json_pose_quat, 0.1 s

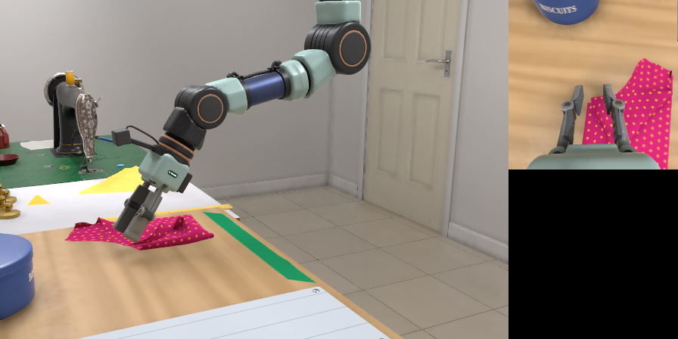R 349 -200 44, 51 -28 -81, -49 -87 0, 34. Base. Camera 1035 395 357, -86 -46 -24, -47 88 0
{"arm": {"position": [0.349, -0.200, 0.044], "rotation": [0.076, 0.921, -0.239, 0.299], "gripper": 0.034}, "base": [0.000, 0.000, 0.000]}

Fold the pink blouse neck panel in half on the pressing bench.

{"arm": {"position": [0.349, -0.202, 0.039], "rotation": [0.078, 0.920, -0.248, 0.294]}}
